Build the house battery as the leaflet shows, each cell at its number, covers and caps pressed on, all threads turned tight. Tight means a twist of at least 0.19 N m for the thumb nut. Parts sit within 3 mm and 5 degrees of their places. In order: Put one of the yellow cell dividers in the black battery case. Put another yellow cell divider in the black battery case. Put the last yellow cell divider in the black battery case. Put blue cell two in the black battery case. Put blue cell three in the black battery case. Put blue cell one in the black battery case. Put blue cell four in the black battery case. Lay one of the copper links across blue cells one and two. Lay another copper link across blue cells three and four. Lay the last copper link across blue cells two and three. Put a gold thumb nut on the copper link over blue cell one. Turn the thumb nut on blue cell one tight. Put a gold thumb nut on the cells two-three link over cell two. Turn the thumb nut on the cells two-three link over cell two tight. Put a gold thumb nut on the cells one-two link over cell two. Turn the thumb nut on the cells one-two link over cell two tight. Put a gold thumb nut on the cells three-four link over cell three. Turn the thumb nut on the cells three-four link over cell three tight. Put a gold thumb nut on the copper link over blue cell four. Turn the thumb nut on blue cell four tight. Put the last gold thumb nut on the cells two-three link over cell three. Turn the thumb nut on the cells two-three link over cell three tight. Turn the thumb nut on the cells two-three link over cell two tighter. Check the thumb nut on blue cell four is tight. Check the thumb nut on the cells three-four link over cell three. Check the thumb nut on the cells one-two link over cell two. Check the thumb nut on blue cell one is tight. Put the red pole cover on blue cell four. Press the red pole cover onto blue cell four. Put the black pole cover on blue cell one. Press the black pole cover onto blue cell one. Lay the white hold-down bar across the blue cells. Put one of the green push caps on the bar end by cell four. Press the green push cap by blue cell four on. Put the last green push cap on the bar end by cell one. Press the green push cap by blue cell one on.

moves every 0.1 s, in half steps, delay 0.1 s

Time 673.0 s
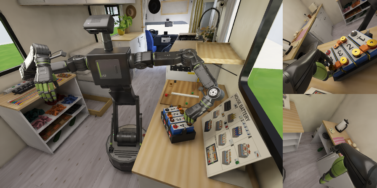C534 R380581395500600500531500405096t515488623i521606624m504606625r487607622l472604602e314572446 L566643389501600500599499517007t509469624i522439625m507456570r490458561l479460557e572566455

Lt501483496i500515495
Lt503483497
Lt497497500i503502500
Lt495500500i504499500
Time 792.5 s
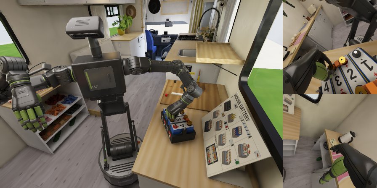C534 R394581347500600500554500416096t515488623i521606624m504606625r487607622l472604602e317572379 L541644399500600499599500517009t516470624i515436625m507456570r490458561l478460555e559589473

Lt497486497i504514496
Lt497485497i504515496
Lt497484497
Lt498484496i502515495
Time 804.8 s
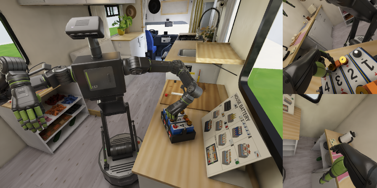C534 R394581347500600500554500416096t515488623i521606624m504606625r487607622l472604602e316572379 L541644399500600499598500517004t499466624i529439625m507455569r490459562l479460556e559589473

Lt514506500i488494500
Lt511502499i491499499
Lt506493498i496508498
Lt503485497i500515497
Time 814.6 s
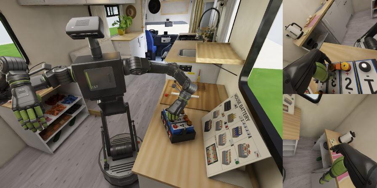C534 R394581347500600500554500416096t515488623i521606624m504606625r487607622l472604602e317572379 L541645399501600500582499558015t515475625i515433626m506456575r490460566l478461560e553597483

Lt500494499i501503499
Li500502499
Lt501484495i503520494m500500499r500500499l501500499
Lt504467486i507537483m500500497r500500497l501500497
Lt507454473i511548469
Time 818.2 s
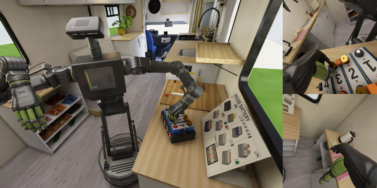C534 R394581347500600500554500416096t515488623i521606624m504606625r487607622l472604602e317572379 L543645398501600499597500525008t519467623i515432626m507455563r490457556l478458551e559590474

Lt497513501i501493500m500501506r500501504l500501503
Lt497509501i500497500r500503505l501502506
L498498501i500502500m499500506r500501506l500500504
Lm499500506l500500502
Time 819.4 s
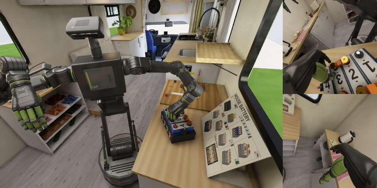C534 R394581347500600500554500416096t515488623i521606624m504606625r487607622l472604602e317572379 L542639398500600499597500524021t515478624i515428625m506457574r490460566l479460559e558591474

L496468501
hold
hold
hold
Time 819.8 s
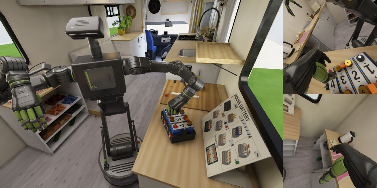C534 R394581347500600500554500416096t515488623i521606624m504606625r487607622l472604602e317572379 L542633398500600499597500524021t515478624i515428625m506457574r490460566l479461560e559590473

hold
L495506527500504500500
L489512553500508500500t500492499i501507499m500500499r500500499l500500499e476534540
L485514565500510500500t499500500i500501500m500500501r500500501e471536544
L486512562502510499500t500490498i501510498m500500499r500500499e473530542
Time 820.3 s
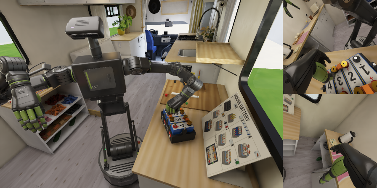C534 R394581347500600500554500416096t515488623i521606624m504606625r487607622l472604602e317572379 L541635403500600499598500522019t515477624i515429625m506457574r490460566l479461560e556594478

L491508539t500503501i500498501m500500501r500500501
Li499498501
Lt500505501i499495501l500500501
hold
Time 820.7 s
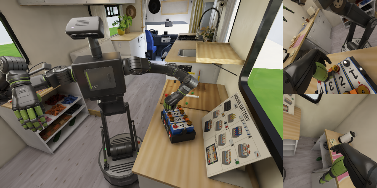C534 R394581347500600500554500416096t515488623i521606624m504606625r487607622l472604602e317572379 L539637412500600500598500517018t515476624i515430626m506457574r490460566l479461559e552599484

L500500500500498500500
L498512501500484500500
L498526501500470500500
L499528503500464500500
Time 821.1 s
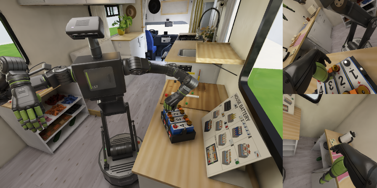C534 R394581347500600500554500416096t515488623i521606624m504606625r487607622l472604602e317572379 L539638412500600500597500522019t515477624i515429625m506457574r490460566l479461560e551600485

L499522503500462500500
L498516501498462501500
L498512501497464499500
L498506501499478498500
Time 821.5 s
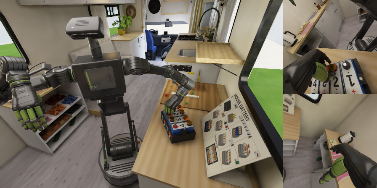C534 R394581347500600500554500416096t515488623i521606624m504606625r487607622l472604602e317572379 L539644412500600500586500551019t515477624i515429625m506457574r490460566l479461560e543607492

L498500501500492500500
hold
hold
Lt500495500i500505500
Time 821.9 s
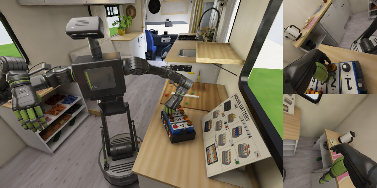C534 R394581347500600500554500416096t515488623i521606624m504606625r487607622l472604602e317572379 L539645412500600500582500557019t515477624i515429625m506457574r490460566l479461560e542607493

hold
Lt500495500i500505500
Lt500496500i500505500
Lt500496500i500505500
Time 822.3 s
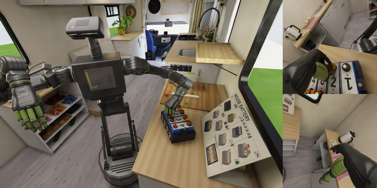C534 R394581347500600500554500416096t515488623i521606624m504606625r487607622l472604602e317572379 L539645412500600500582500557011t515472624i515434626m506457574r490460566l479461560e542607493

Lt500500499i500501500
Lt501484495i502516494m500500498r500500498l500500498
L500500500t504469487i506531486m500500497r500500497l501500497
Lt506457478i509541476m500500497
Lt506458478m500500497r500500497l501499497
Lt506456475i509542473m500500497r500500497
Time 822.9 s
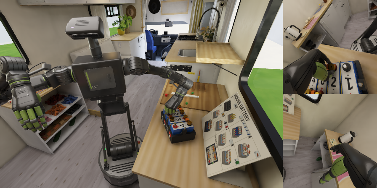C534 R394581347500600500554500416096t515488623i521606624m504606625r487607622l472604602e317572379 L540645412500600500582500557007t515469623i515438625m506457572r490460564l479461557e542607493

Lt507456475i510543473m500500497r500500497l500500498
Lm500500497r500500497l500500498
Lm500500497r500500497l500500498
Lm500500497l500499498
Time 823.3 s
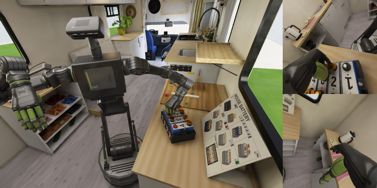C534 R394581347500600500554500416096t515488623i521606624m504606625r487607622l472604602e317572379 L540645412500600500582500557006t515468623i515437625m506456568r491460560l479461554e542607493

L497498503502508499500m500500497r500499498l500499498e508488499
L497498503502520499500
L497498503500528500500i510544472m500499498r499499498
L498498505500532500500t505458476m500499498l500499499
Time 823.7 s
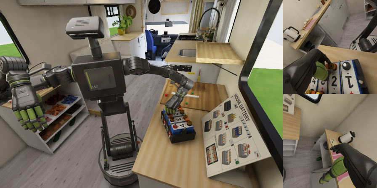C534 R394581347500600500554500416096t515488623i521606624m504606625r487607622l472604602e317572379 L540645412500600500587500549006t517467623i515437625m506456565r491459558l479459552e545605491

L498498505502532499500
L496498506502532499500t503460477i511546471r500498499
L495498508502528499500
L495498508502520499500
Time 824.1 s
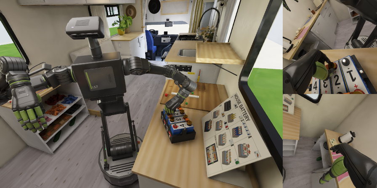C534 R394581347500600500554500416096t515488623i521606624m504606625r487607622l472604602e317572379 L540645411500600500596500529005t518465623i515435625m506455563r490458556l478459551e549602486

L496498508502514499500
L496498508500512500500
L496498508500512500500t501461477
L496498508503514501500
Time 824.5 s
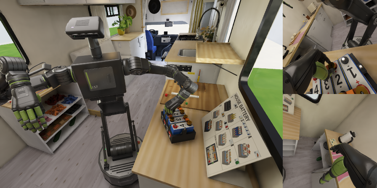C534 R394581347500600500554500416096t515488623i521606624m504606625r487607622l472604602e316572379 L540645411501600499598499519005t518465623i515435625m506455563r490457556l478458551e551601484

L497498510503510501500
L497498510502506499500t502462478i511548470
hold
hold
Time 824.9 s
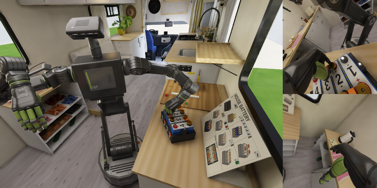C534 R394581347500600500554500416096t515488623i521606624m504606625r487607622l472604602e316572379 L540645411500600500599500515005t517465623i515434625m506455563r490457556l478458551e551600483

L496498508502514499500
L496498508502528499500
L497498510502534499500
L497498510502534499500e519474476
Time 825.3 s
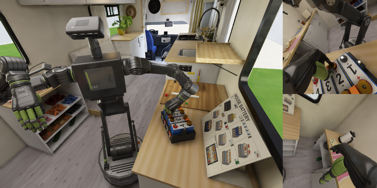C534 R394581347500600500554500416096t515488623i521606624m504606625r487607622l472604602e316572379 L540645411501600500600499502005t517465623i515434625m506455563r490457556l478458551e554597480

L498498511502534499500t501462478e519470476
L498498511502532499500
L499498504500490500500
hold
